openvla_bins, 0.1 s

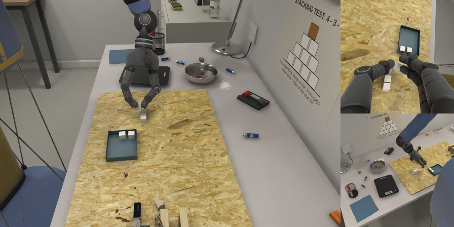R -105 -38 905, -10 99 12, -96 -6 -26, 11, tips 0 -18 176, 15 13 176, -15 17 178. Base. Camera 613, 0 -80 -60

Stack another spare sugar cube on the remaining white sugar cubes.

131 125 132 128 118 121 0 128 128 128 128 128 128 128 128 128 128 128 128
